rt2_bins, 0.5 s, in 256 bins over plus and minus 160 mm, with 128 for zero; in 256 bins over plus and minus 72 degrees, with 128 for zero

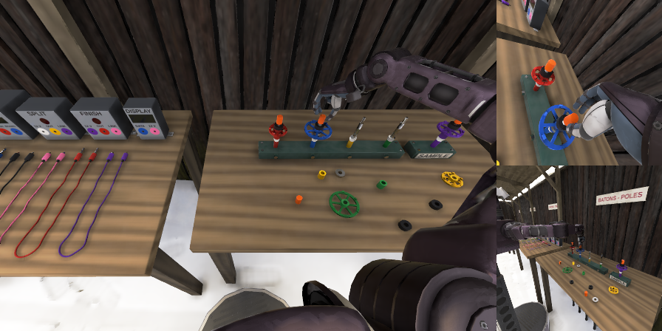R 513 -402 178, 0 0 -100, 96 28 0, 27, tips 13 20 105, 20 59 105, 5 59 105, -8 33 52, -18 33 46. Base. Camera 122 -28 557, 58 -20 -79, -33 -95 0

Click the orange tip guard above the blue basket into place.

0 135 129 133 128 128 128 171 128 128 128 128 128 128 129 128 128 128 128 129 128 127 129 128 128 128
